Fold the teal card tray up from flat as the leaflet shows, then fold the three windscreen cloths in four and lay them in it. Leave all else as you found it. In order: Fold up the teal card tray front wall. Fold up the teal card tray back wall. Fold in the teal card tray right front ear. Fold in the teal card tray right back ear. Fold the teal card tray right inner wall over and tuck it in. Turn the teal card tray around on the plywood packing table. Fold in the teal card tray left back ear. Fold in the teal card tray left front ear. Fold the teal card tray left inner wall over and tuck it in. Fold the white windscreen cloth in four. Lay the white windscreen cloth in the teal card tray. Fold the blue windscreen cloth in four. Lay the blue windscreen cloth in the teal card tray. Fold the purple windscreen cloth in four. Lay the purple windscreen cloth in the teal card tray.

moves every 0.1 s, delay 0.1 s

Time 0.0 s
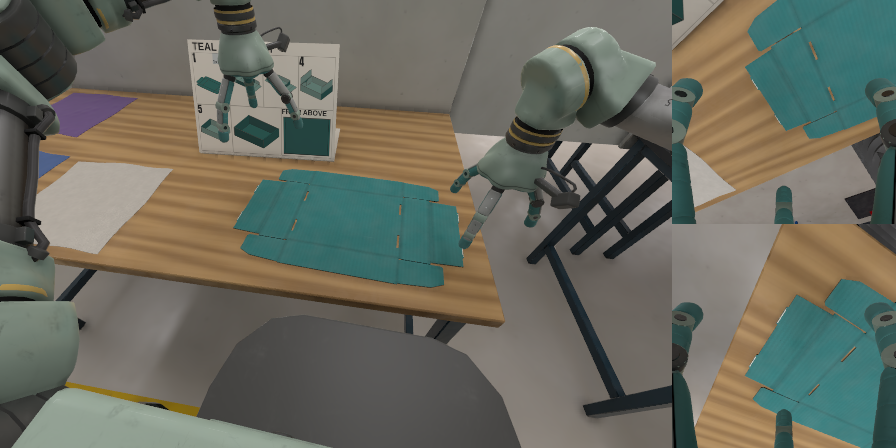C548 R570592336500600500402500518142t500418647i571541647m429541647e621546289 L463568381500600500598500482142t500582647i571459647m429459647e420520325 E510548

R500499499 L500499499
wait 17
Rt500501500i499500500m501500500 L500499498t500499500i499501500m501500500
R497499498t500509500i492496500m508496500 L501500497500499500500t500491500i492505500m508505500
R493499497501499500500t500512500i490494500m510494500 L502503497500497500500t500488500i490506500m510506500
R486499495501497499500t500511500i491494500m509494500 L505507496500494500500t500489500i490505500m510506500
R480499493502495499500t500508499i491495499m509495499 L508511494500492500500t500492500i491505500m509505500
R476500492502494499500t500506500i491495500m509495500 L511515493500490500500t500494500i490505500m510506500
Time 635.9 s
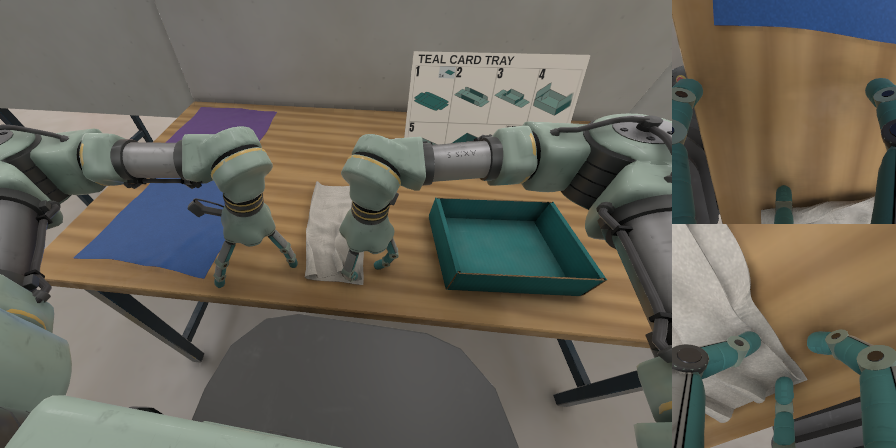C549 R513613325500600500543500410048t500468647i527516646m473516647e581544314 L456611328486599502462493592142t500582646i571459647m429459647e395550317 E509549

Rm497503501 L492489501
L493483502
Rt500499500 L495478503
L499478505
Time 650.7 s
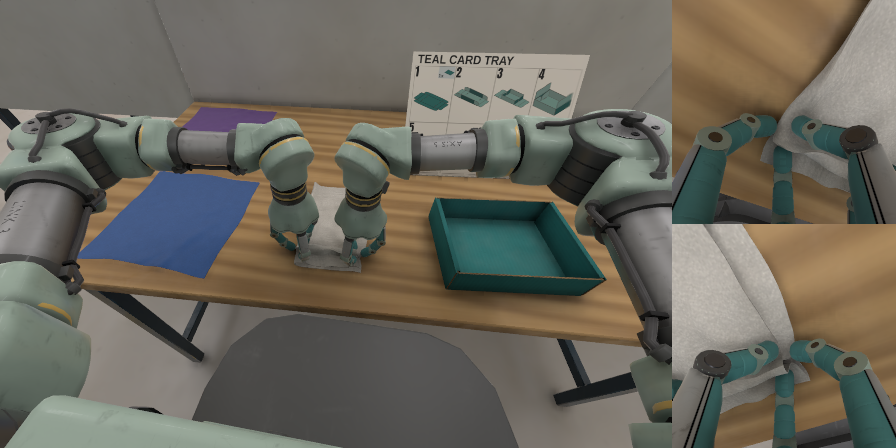C549 R510613333500600500548500412015t500487647i512507647m483511646e577543315 L479613336500600500558500581018t500515647i513493647m483488646e410549326 E509549

R499502503t500505500i494496499m504497500 L502502504t500495500i495503500m503504500
R499502503500500500500t500505500i494496499m504497500 L502503503t500495500i495503500m504504500
Rt500501500i494496499 Lt500495500i494504499
Ri493495499m504496500 L501503501t500494500i493504499m504504500
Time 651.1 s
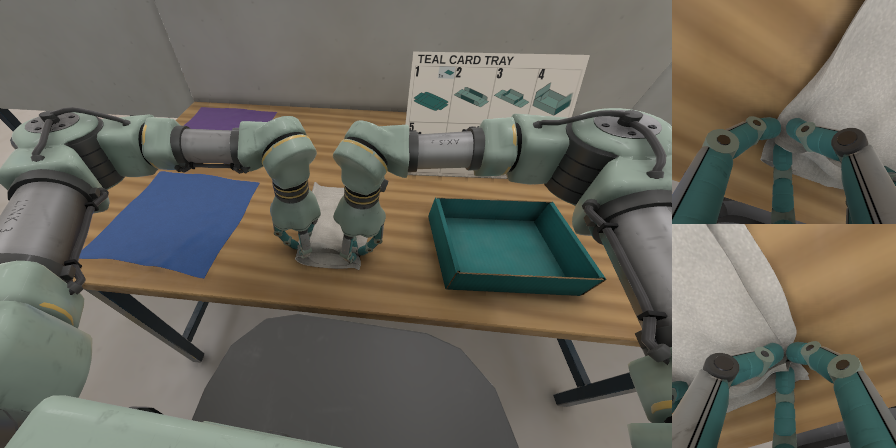C549 R510613334500600500547500412008t500492647i508506648m486510647e576543315 L480613337500600500558500581010t500510647i509494648m485490647e411549326 E509549

R500503501i498498498m505496499 Lt500498499i496503498m502503499
Lt500490495i486509492m512508494
Rt500506497i492495495m506495496 Lt500483490i477515484m521514487
Rt500513493i482490489m514490491 Lt500478487i472518478m527517482
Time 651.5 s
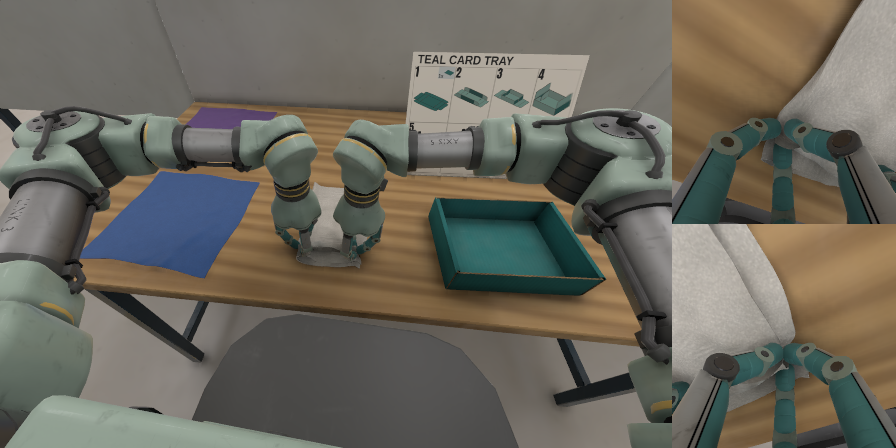C549 R510613334500600500548500412005t500491647i507504647m488508647e576543315 L480613338500600500558500581007t500508647i508494648m487491647e411549326 E509549

Rt500519489i475485482m522486485 Lm525515483
Rt500519489i474485480m523486484
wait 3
R501498498 L501500499
R501493498 L501495498
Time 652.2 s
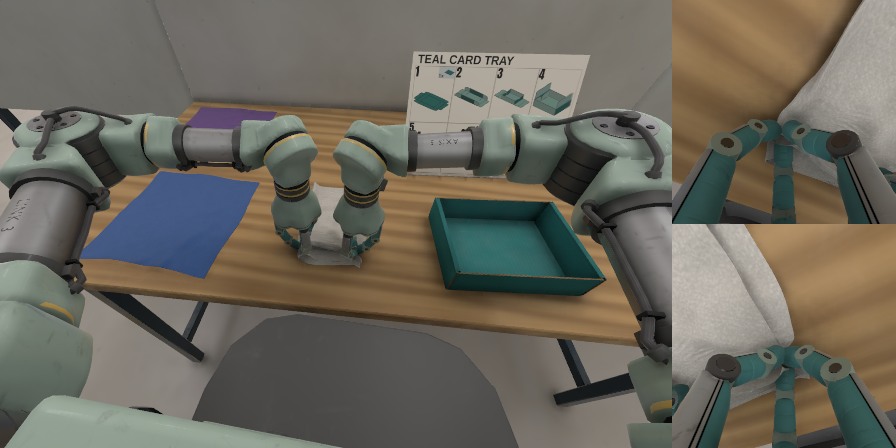C549 R510613334500600500548500412000t500494646i504503647m490507646e576543315 L480613337500600500558500581005t500507647i507493648m488493646e411549326 E509549

R501485499 L501487499
R501476499 L500477499
R501469499 L500469499
R500465499 L500464499t500481488i476513481
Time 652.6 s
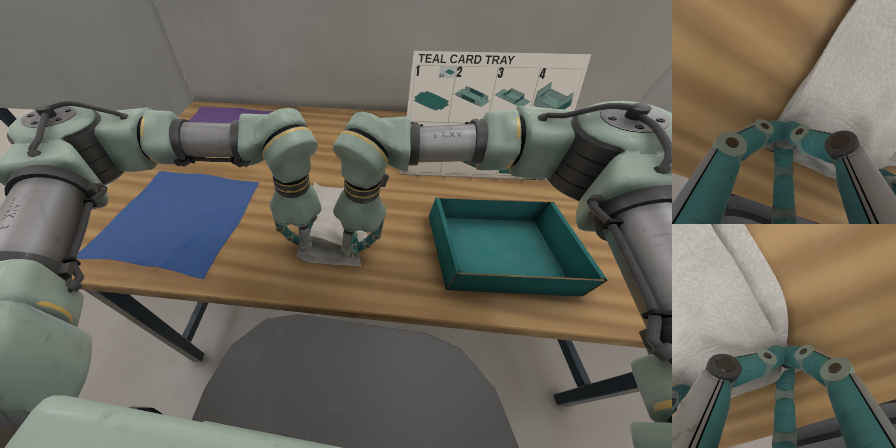C549 R510608334500600500548500412000t500494646i503503647m490507646e577539314 L480608337500600500558500581000t500506646i504499646m489493646e411546325 E509549

R500463499 L501463499m523514484
R501463501 L501463500
R501464501 L501464501
R501466502 L501466502
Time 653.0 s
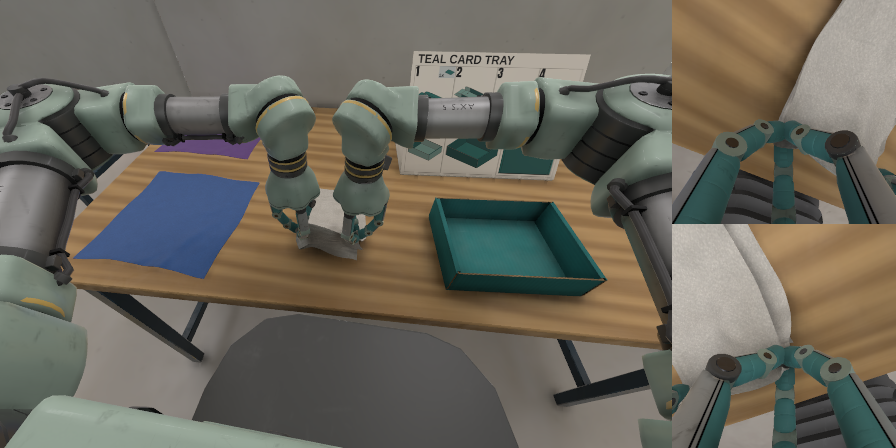C549 R510597334500600500548500412000t500494646i503503647m490507646e577532313 L480598337500600500558500581001t500506647i504498646m489493646e411539325 E509549

R501471501 L501471502
R501478501 L501478501
L501486500
hold
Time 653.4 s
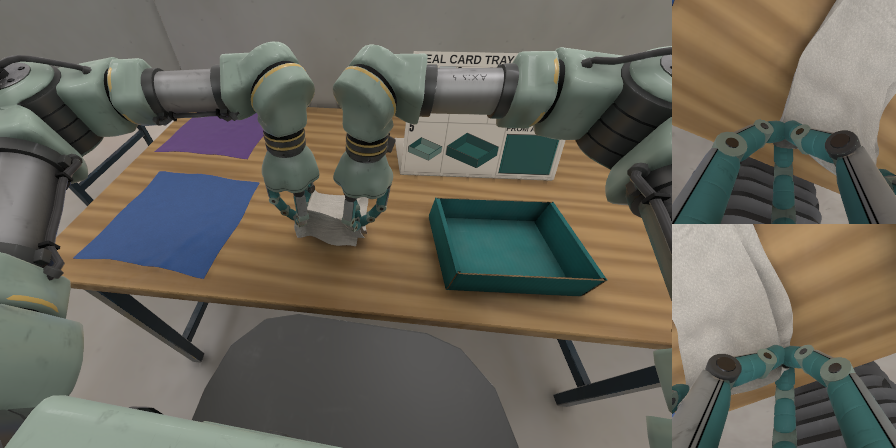C549 R510590335500600500548500412000t500494646i503503647m490507646e576527312 L480590338500600500558500581001t500506647i504498646m489493646e412534324 E509549

R500497499
hold
hold
hold
hold
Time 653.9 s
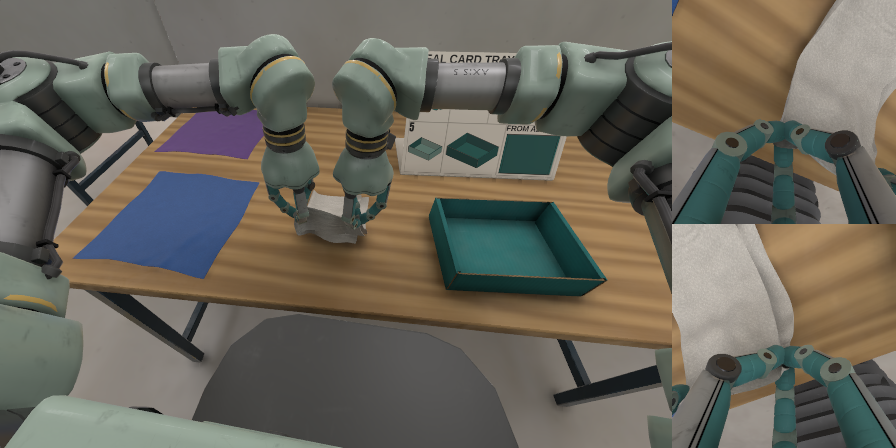C549 R510589335500600500548500412000t500494646i503503647m490507646e576527312 L480589338500600500558500581001t500506647i504498646m489493646e412534324 E509549

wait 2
R501494499 L501495498
R501489498 L501490498
R501479497e498492498 L500480497
R500471495 L500471495
R500464493 L500463493
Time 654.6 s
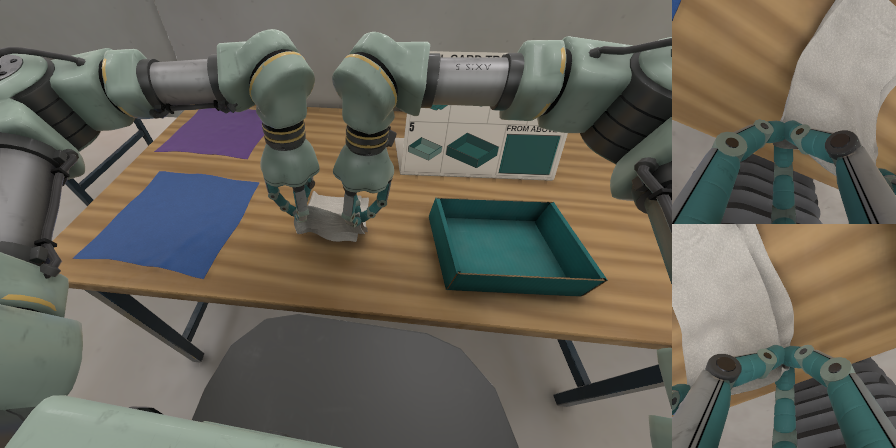C549 R510586335500600500548500412000t500494646i503503647m490507646e576524311 L480587338500600500558500581001t500506647i504498646m489493646e412531324 E509549

R500460491 L500460491
R499459489 L499458489
R499459488 L499459488
R498460485 L499460485
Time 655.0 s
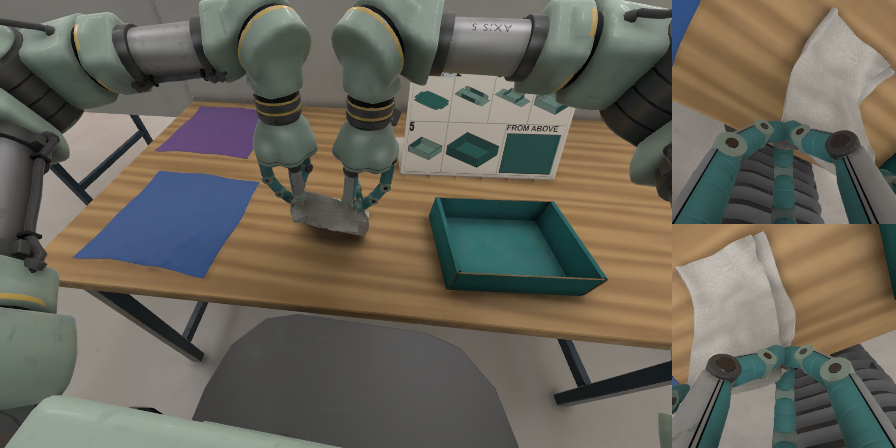C549 R510575332500600500548500412000t500494646i503503647m490507646e576517309 L480575336500600500558500581001t500506647i504498646m489493646e412523322 E509549

R498460483 L499461483
R498462481 L498462481
R498464480 L498464480
R498471482 L498471482
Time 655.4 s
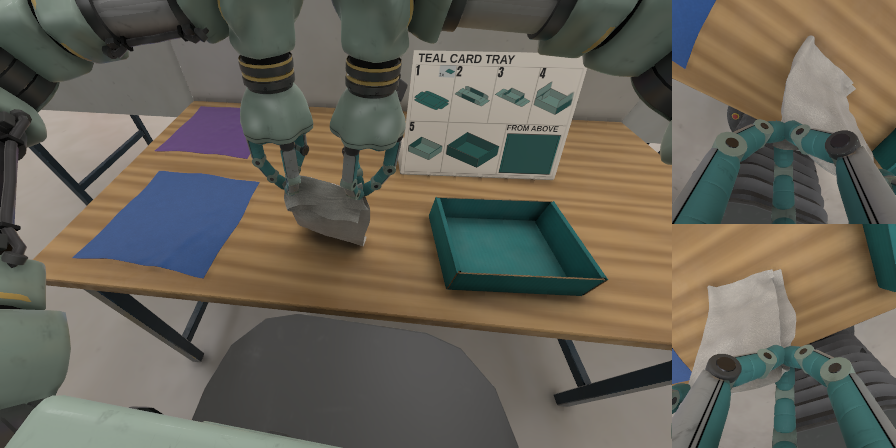C549 R509563328500600500548500412000t500494646i503503647m490507646e575509306 L479563331500600500558500581001t500506647i504498646m489493646e412516319 E509549

R499478485 L499478485
L500486491
hold
hold
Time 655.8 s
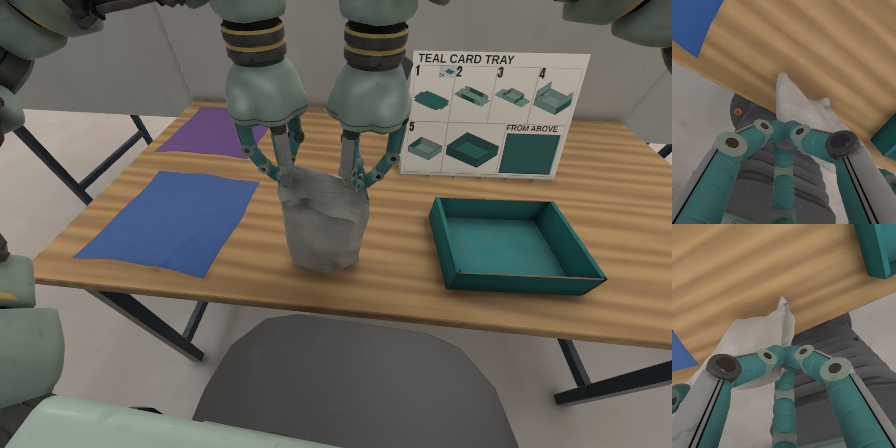C549 R508557324500600500548500412000t500494646i503503647m490507646e575506304 L479557327500600500558500581001t500506647i504498646m489493646e411513318 E509549

hold
hold
hold
hold
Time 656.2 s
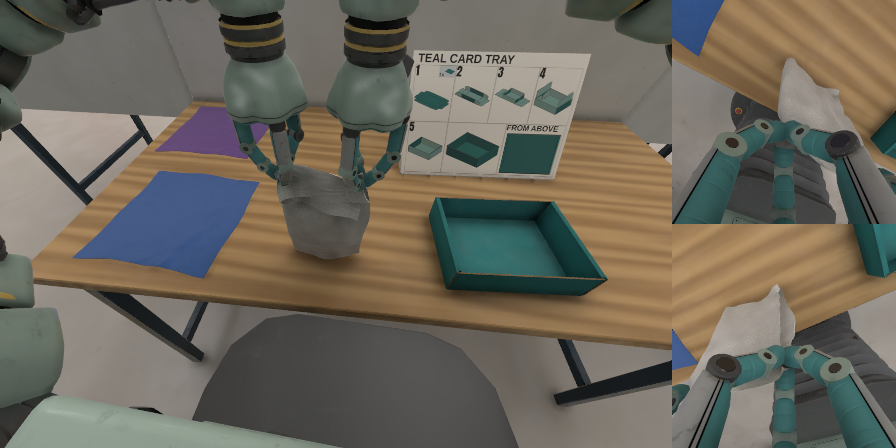C549 R508557324500600500548500412000t500494646i503503647m490507646e575505304 L479557327500600500558500581001t500506647i504498646m489493646e411513318 E509549

hold
hold
hold
hold
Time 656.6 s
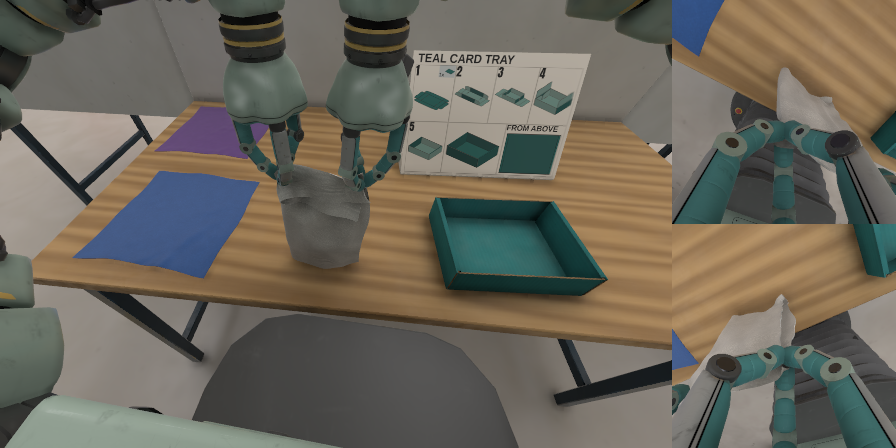C549 R508557324500600500548500412000t500494646i503503647m490507646e575505304 L479557327500600500558500581001t500506647i504498646m489493646e411513318 E509549

hold
hold
hold
hold
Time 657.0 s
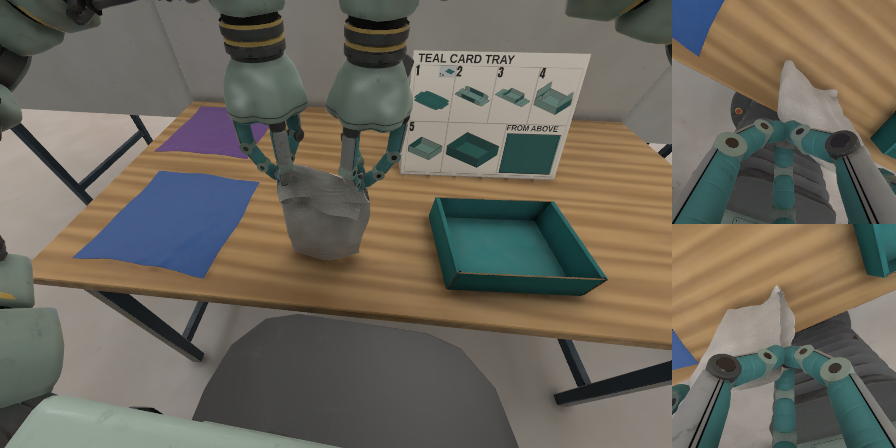C549 R508557324500600500548500412000t500494646i503503647m490507646e575505304 L479557327500600500558500581001t500506647i504498646m489493646e411513318 E509549

hold
hold
hold
hold
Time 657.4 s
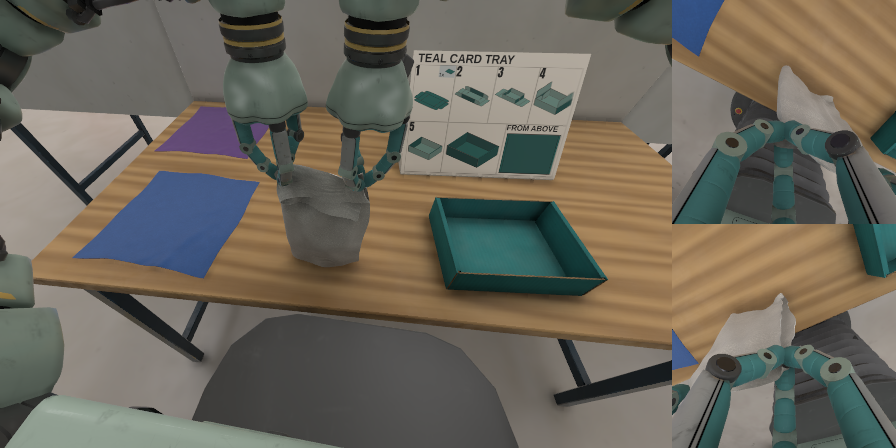C549 R508557324500600500548500412000t500494646i503503647m490507646e575505304 L479557327500600500558500581001t500506647i504498646m489493646e411513318 E509549

hold
hold
hold
hold
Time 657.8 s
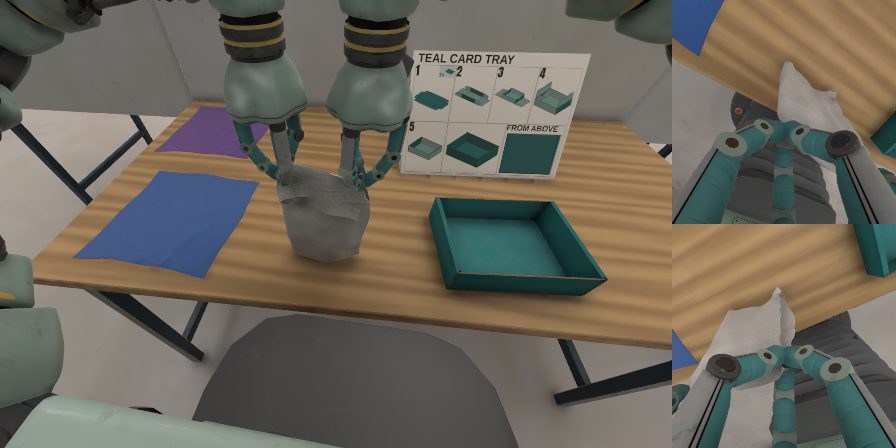C549 R508557324500600500548500412000t500494646i503503647m490507646e575505304 L479557327500600500558500581001t500506647i504498646m489493646e411513318 E509549

hold
hold
hold
hold
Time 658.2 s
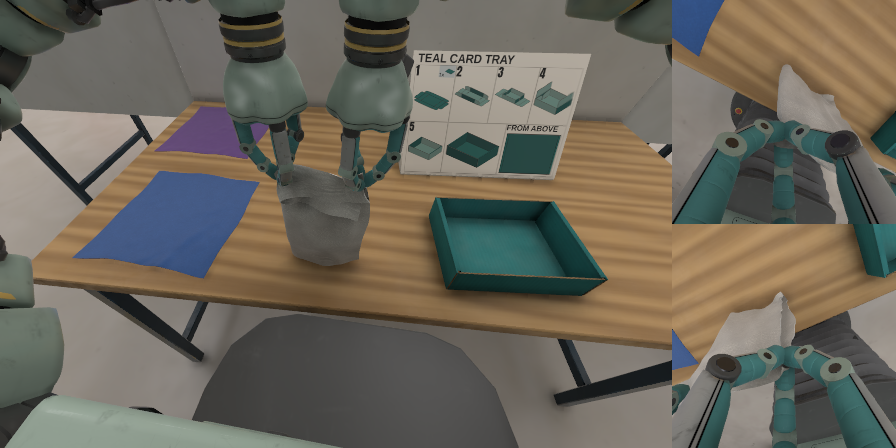C549 R508557324500600500548500412000t500494646i503503647m490507646e575505304 L479557327500600500558500581001t500506647i504498646m489493646e411513318 E509549

hold
hold
hold
hold
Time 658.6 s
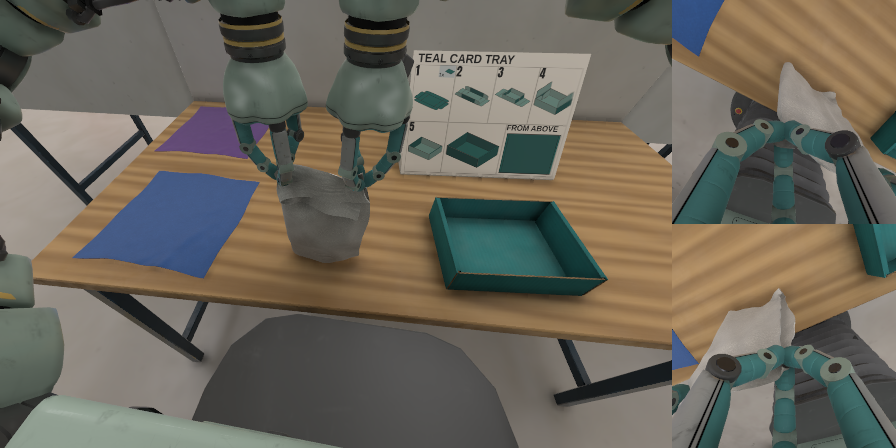C549 R508557324500600500548500412000t500494646i503503647m490507646e575505304 L479557327500600500558500581001t500506647i504498646m489493646e411513318 E509549

hold
hold
hold
hold
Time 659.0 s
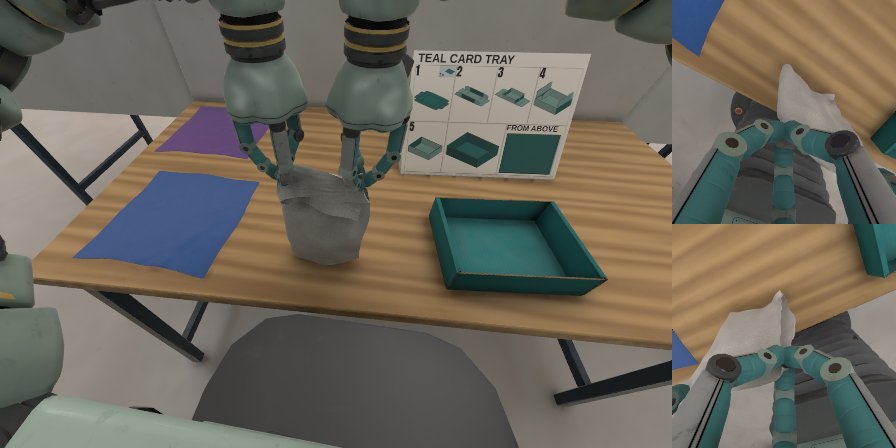C549 R508557324500600500548500412000t500494646i503503647m490507646e575505304 L479557327500600500558500581001t500506647i504498646m489493646e411513318 E509549

hold
hold
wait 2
R501498502 L501499502
R502499507 L502499507
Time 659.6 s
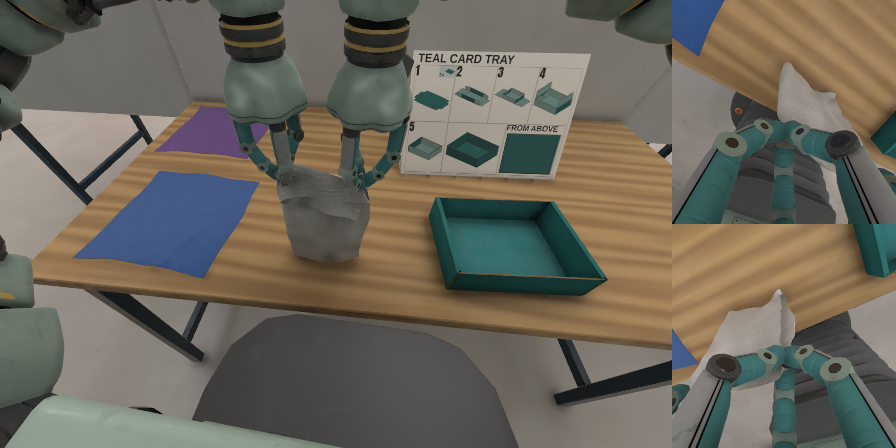C549 R508557324500600500548500412000t500494646i503503647m490507646e575505304 L479557327500600500558500581001t500506647i504498646m489493646e411513318 E509549

R503500516 L503501516
R504502523 L504502523
R505504530 L505504529
R506506533 L505506533
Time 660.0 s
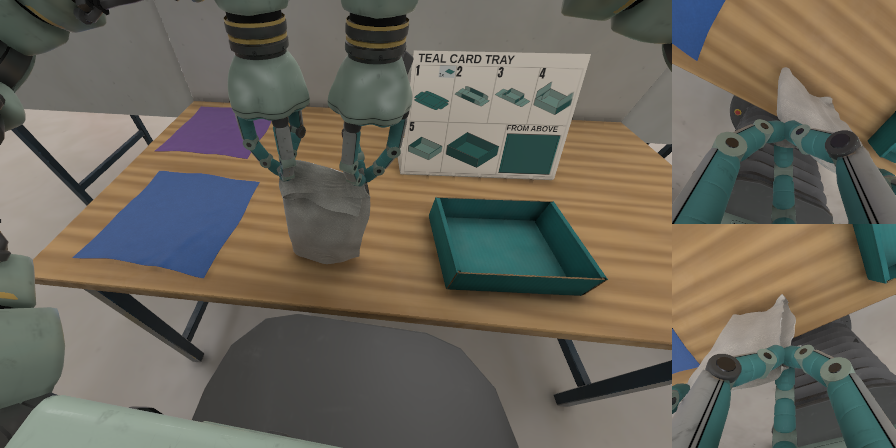C549 R509557329500600500548500412000t500494646i503503647m490507646e574506305 L480557332500600500558500581001t500506647i504498646m489493646e413513318 E509549

R506508534 L505508534
R506510533 L505510534
R506513532 L505513533
R505515532 L505515532501500500500
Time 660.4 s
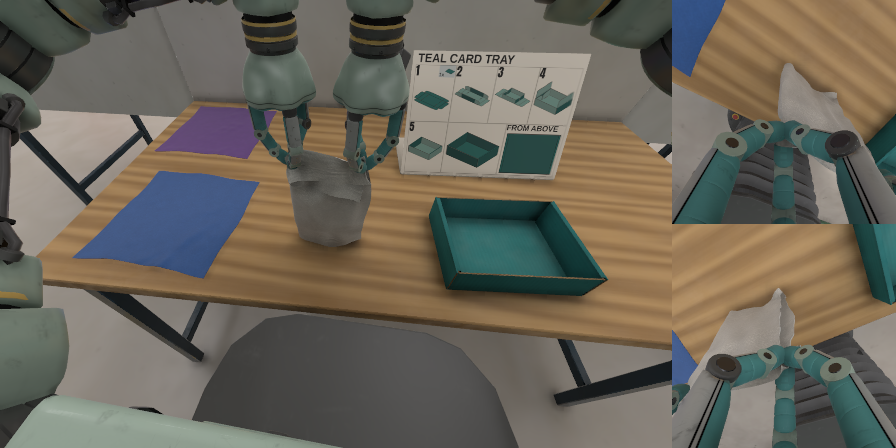C549 R510560339500600500548500412000t500494646i503503647m490507646e572508306 L481560342500600499558501581001t500506647i504498646m489493646e416514320 E509549

R505517531 L505517531
R505518530 L505518529
R505520528 L505520528
R505521525 L504520525
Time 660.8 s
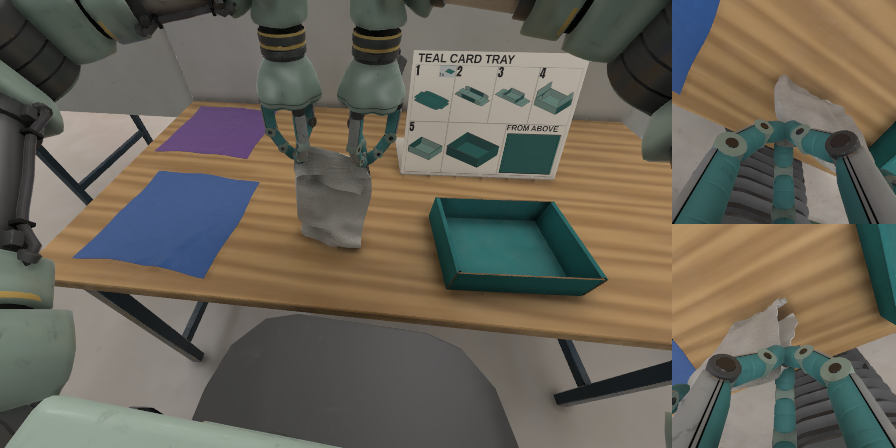C549 R512565349500600500548500412000t500494646i503503647m490507646e569512309 L482565352500600500558500581001t500506647i504498646m489493646e420517323 E509549

R504518520 L504518520
R503514514 L503514514
hold
R501503503 L501503503
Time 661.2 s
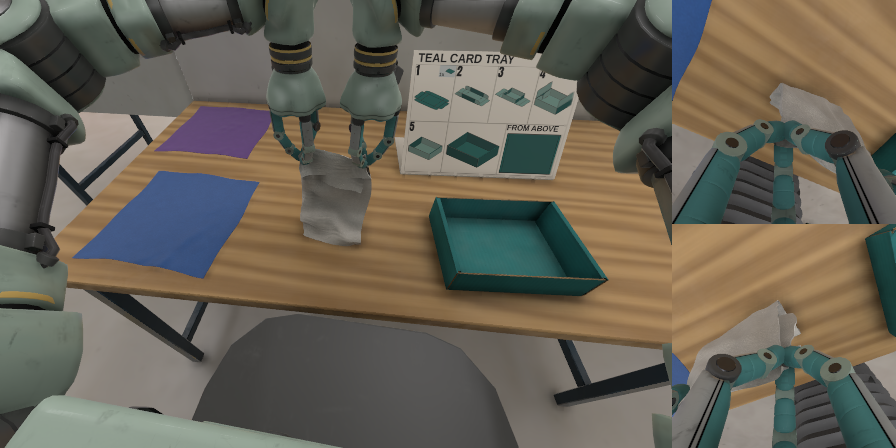C549 R513571355500600500548500412000t500494646i503503647m490507646e567516310 L483571358500600500558500581001t500506647i504498646m489493646e422520324 E509549

R501500500
hold
hold
hold
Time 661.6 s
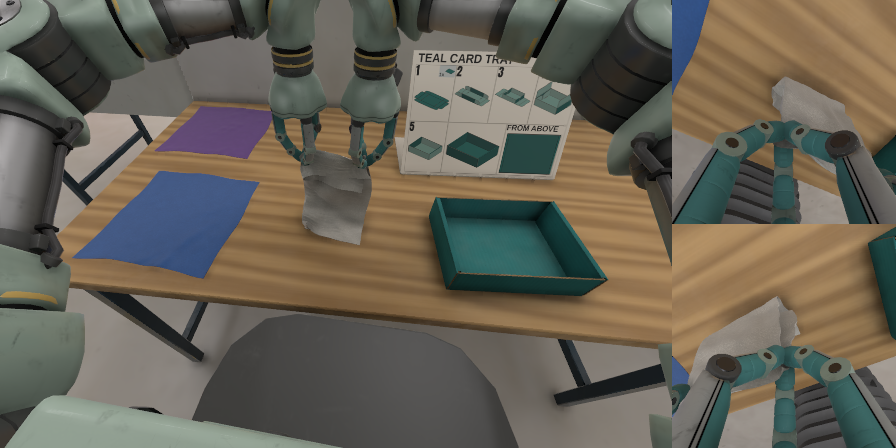C549 R513571356500600500548500412000t500494646i503503647m490507646e567516310 L483572359500600500558500581001t500506647i504498646m489493646e422520325 E509549

hold
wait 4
R501501501 L501501501
R501504504 L501504504
R502510509 L502509509
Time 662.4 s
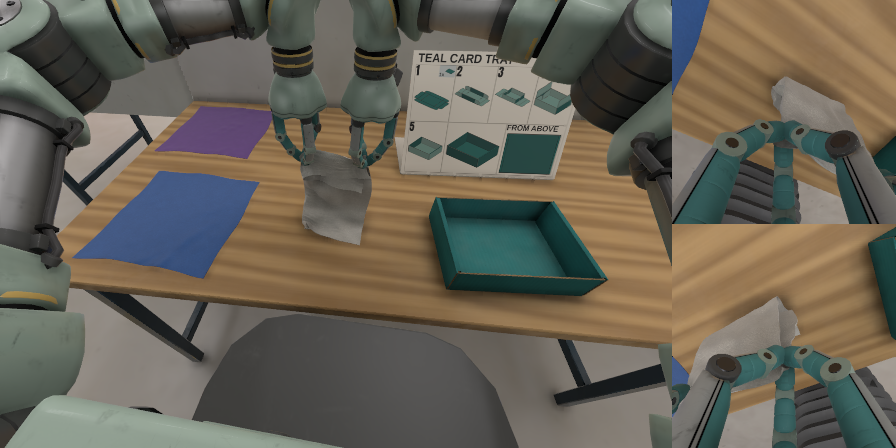C549 R513572356500600500548500412000t500494646i503503647m490507646e567516311 L483572360500600500558500582001t500506647i504498646m489493646e422521325 E509549

R503515513 L503515514
R503519516 L503519517
R504522518 L504522518
R503524518 L503524518
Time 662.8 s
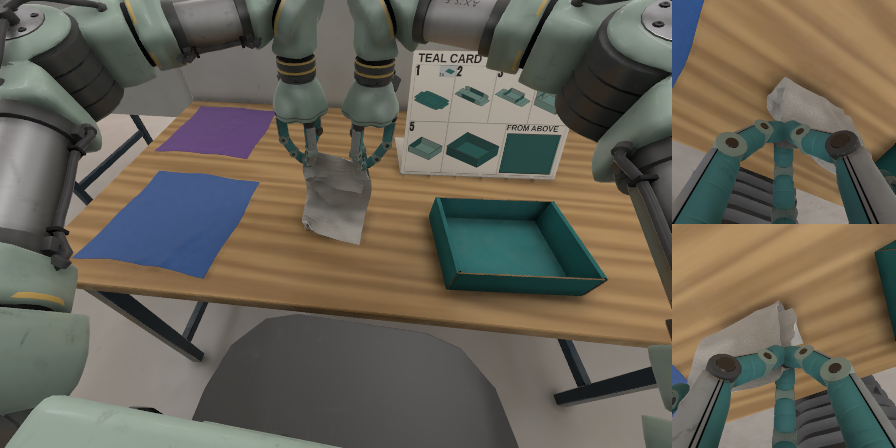C549 R513577361500600500548500412000t500494646i503503647m490507646e565520312 L484577365500600500558500582001t500506647i504498646m489493646e425524326 E509549

R503525517 L503525517
R503526517 L503526517
R504527517 L503527516
R503528515 L503527515
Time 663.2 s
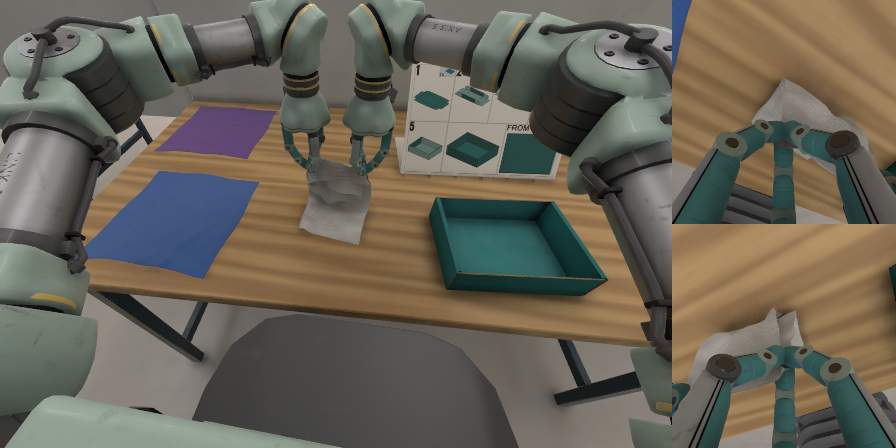C549 R514585367500600500548500412000t500494646i503503647m490507646e562526314 L484585370500600500558500581001t500506647i504498646m489493646e427529328 E509549

R503528512 L502528512
R502529506 L501529506e506526506
R501529499 L501529500e501526504
R500530493 L500529494e496525502
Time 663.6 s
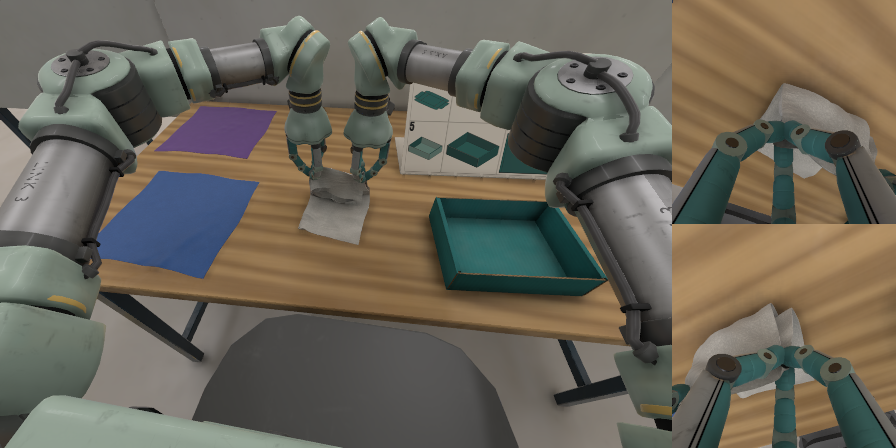C549 R517596371500600500547500412000t500494646i503503647m490507646e562534316 L487596374500600500558500581001t500506647i504498646m489493646e431537331 E509549

R499528489 L499528489
R499526484 L499526485
R498522482 L498523481
R498517482 L499516482
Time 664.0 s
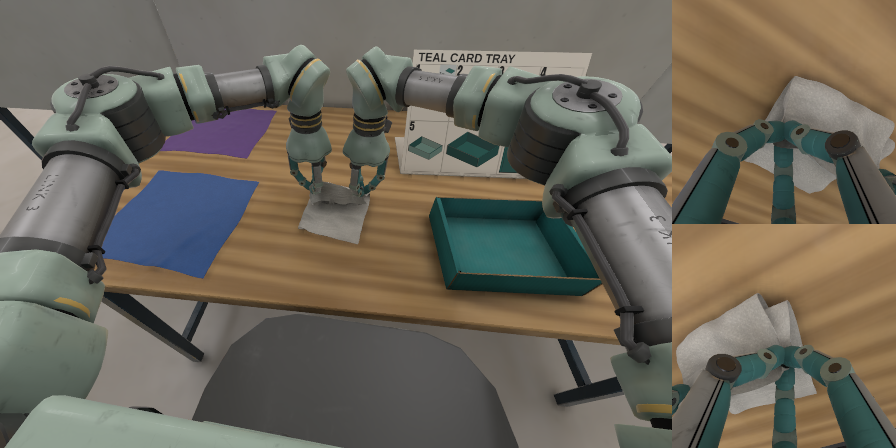C549 R516604367500600500547500412000t500494646i503503647m490507646e565538317 L486604371500600500558500581001t500506647i504498646m489493646e428543331 E509549

R499511484 L499511484
R500505489
R500502494 L500502494
L500500497
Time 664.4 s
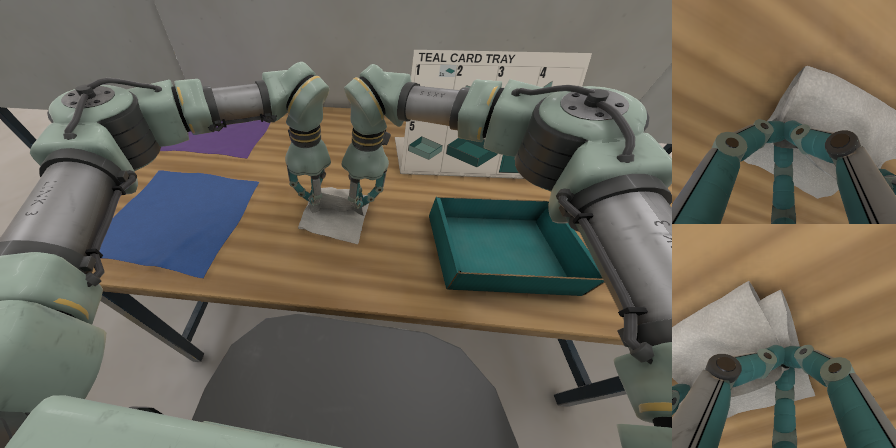C549 R514605363500600500548500412000t500494646i503503647m490507646e566538316 L484606366500600500558500582001t500506647i505498646m489493646e424543329 E509549

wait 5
R501498498
hold
hold
R501499498
hold
hold
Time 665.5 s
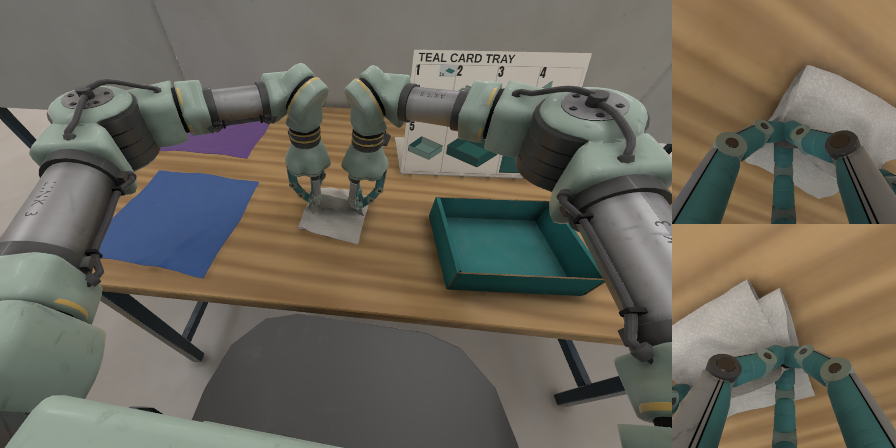C549 R514606363500600500548500412000t500494646i503503647m490507646e566538316 L484606366500600500558500582001t500506647i505498646m489493646e424543329 E509549

R500497497500501500500 L500497499500501500500
R499494496500502500500 L499494499500502500500
R498489493500505500500 L497489499500505500500
R497486490500507500500 L495486499500507500500
R496485487500509500500 L495485498500509500500
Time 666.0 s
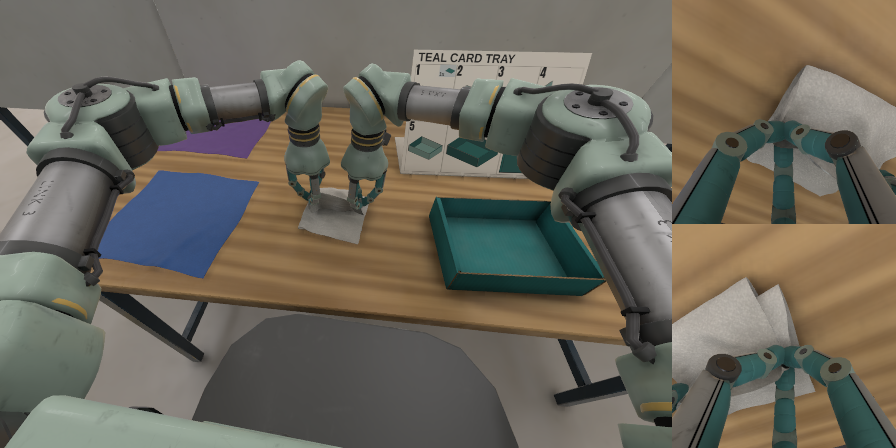C549 R515606362500600500544500410000t500494646i503503647m490507646e568538316 L485606367500600500561500579001t500506647i504498646m489493646e425543330 E509549

R496487485500509500500 L495487497500509500500
R496491482500507500500e504500500 L495491492500507500500
R495495480 L495495488
R495498478 L495498482
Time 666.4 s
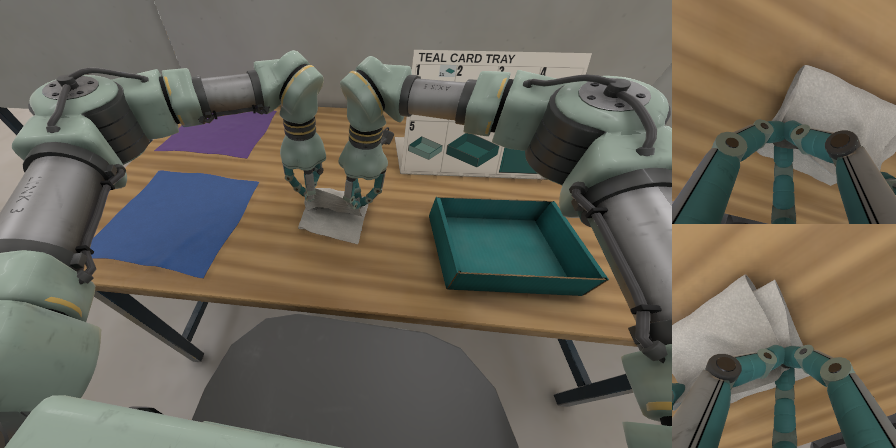C549 R512601357500600500537500407000t500494646i503503647m490507646e568535315 L481601365500600500567500574001t500506647i504498646m489493646e421539328 E509549

R495500478 L496500479
R497504482 L497503481
R499507488 L498507487
R500512496 L500511495
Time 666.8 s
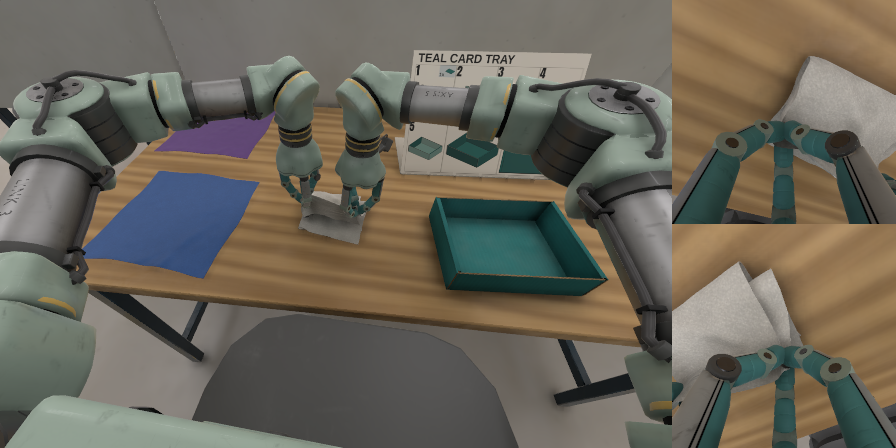C549 R510602351500600500537500407000t500494646i503503647m490507646e570536315 L480602360500600500567500574001t500506647i504498646m489493646e418540327 E509549

R502514502 L501514501
R503514508 L502515507
R504513511 L503514511
R504512513 L504511514
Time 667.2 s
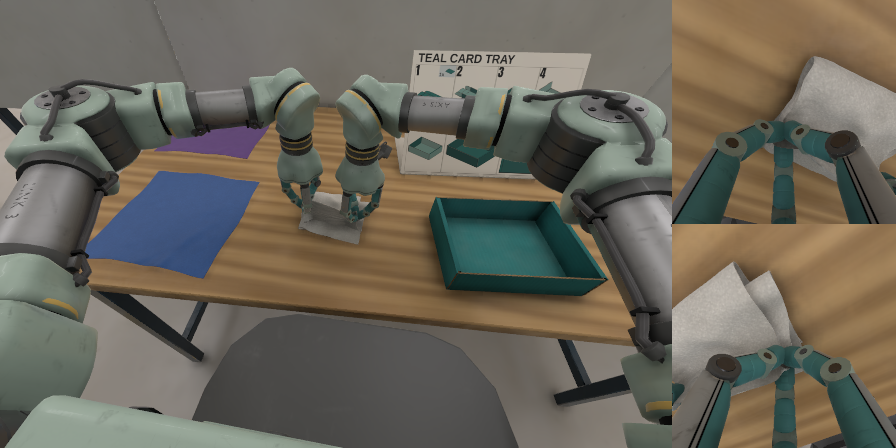C549 R511606353500600500537500407000t500494646i503503647m490507646e570539316 L481607361500600500567500574001t500506647i504498646m489493646e418543328 E509549

R505510514 L504510514
R504508512 L504507512
R503505509 L503505508
L502502505
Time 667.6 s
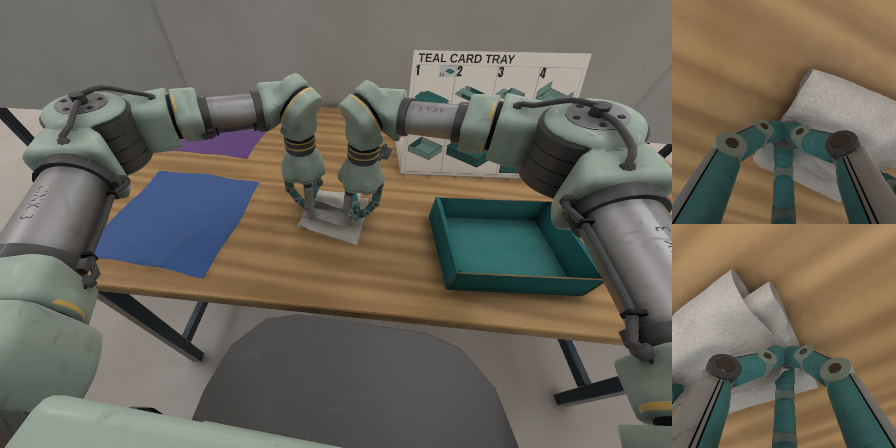C549 R512609357500600500537500407000t500494646i503503647m490507646e568541316 L481610365500600500567500574001t500506647i504498646m489493646e421544329 E509549

R501500501501500500500
L501500500
hold
hold
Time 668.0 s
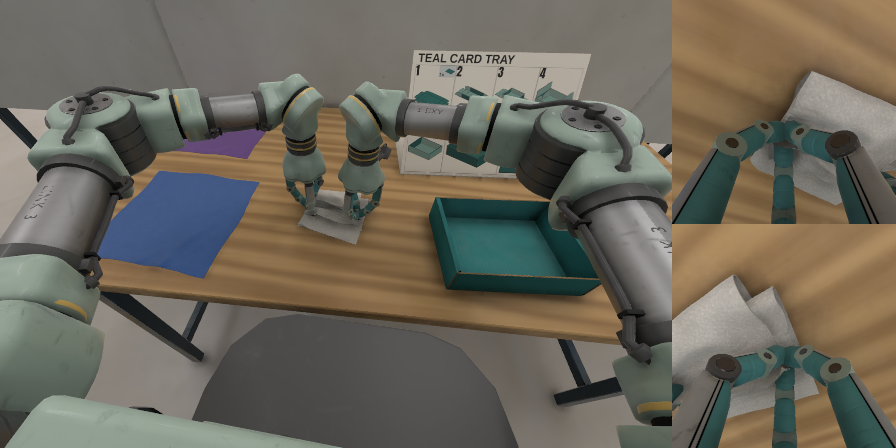C549 R512610358500600500537500407000t500494646i503503647m490507646e568541316 L482610366500600500567500574001t500506647i504498646m489493646e422545329 E509549

R501499500 L501500500
R501500501 L501501501
R501501503 L501502502
R502502504 L501503504
R502503505 L501504505
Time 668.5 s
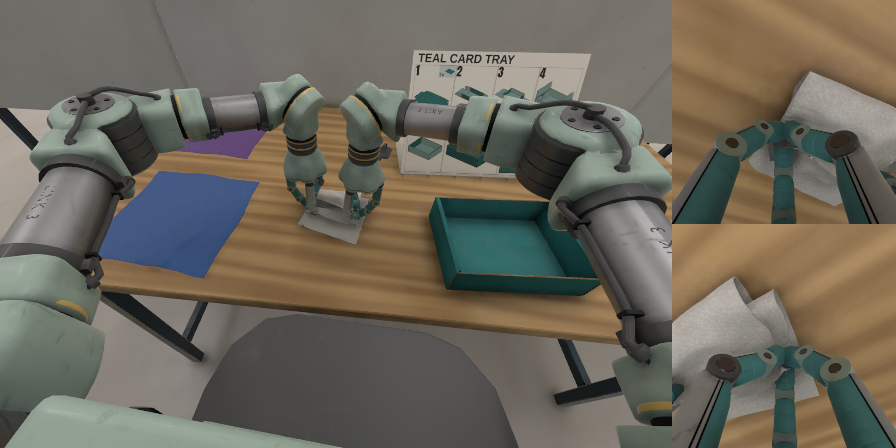C549 R512610359500600500537500407000t500494646i503503647m490507646e568542316 L482610367500600500567500574001t500507647i504498646m488493646e422545329 E509549

R502503505 L501505506
R502504505 L502505506
R502504505 L501504505
R502503504 L501504504
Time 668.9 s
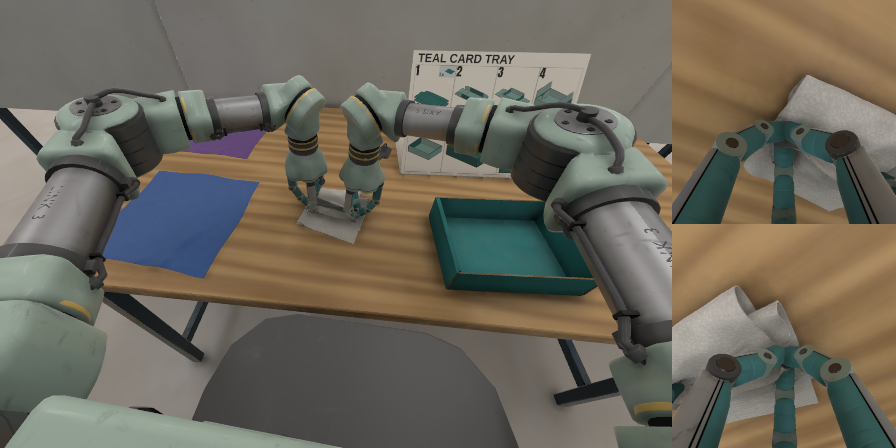C549 R512611361500600500537500407000t500494646i503503647m490507646e567543317 L482611369500600500567500574001t500507647i504498646m488493646e424546330 E509549

R502503503 L501503503
R502502502
hold
hold
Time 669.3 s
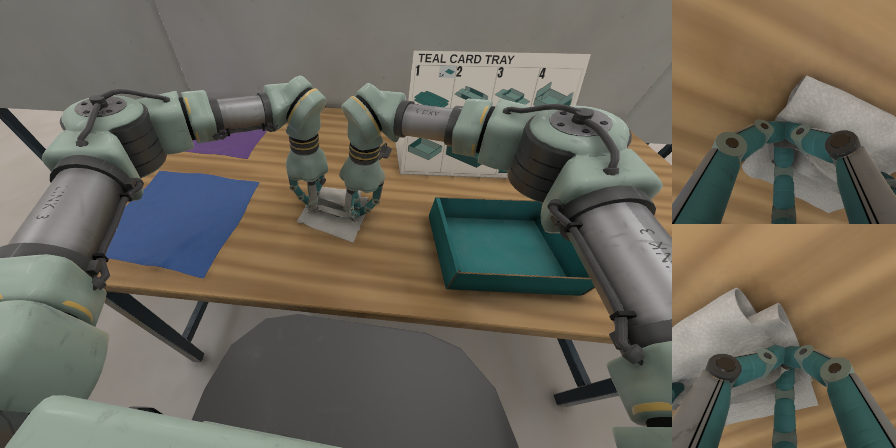C549 R513612362500600500537500407000t500494646i503503647m490507646e566543317 L483612370500600500567500574001t500507647i504498646m488493646e425546330 E509549

hold
Rt500517490i477485481m521487485 Lt500481488i477513482
Rt500505495i489492490m511493492 Lt500493494i489506490m513508491
Rt500484500i513506499m491504499 Lt500515499i512493499m493496499
Rt500472501i527515500m476513501 Lt500527501i527483501m478487501
Rt500467501i528517501m473515502 L500501499t500532501i529482502m475485502
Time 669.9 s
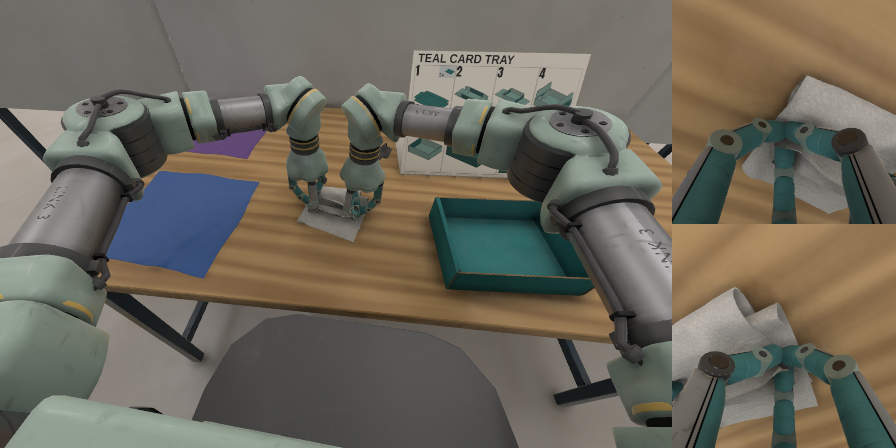C549 R513612362500600500537500407017t500482645i512507645m485508644e566543317 L483612370500600500567500574018t500517645i513493645m484491645e425546330 E509549

Rt500471500i525515501m473516502 Lt500530500i525485501m475485501
Rt500479499i513507500m479512500 Lt500524499i512493500m481489500
Rt500487499i506503500m485509500 Lt500516499i504498500m485491500
Rt500495500i497498499m496502500 Lt500506500i498501500m495497501
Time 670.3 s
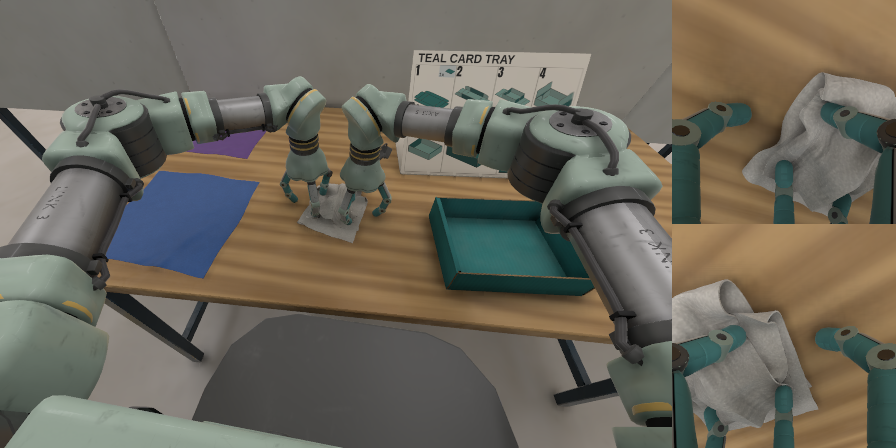C549 R513612362500600500537500407075t500451645i535520646m459523645e566543317 L483612370500600500567500574072t500548645i536479647m462478645e425546330 E509549

Rt500512500i486492497m515491499 Lt500490500i489506498m511506499
Rt500523498i477487493m527484495 Lt500480498i480511494m522512496
Rt500524496i477487491m530483492 Lt500475495i476514490m528516491
Rt500517496i484491494m520489493 Lt500482496i483510493m520512493
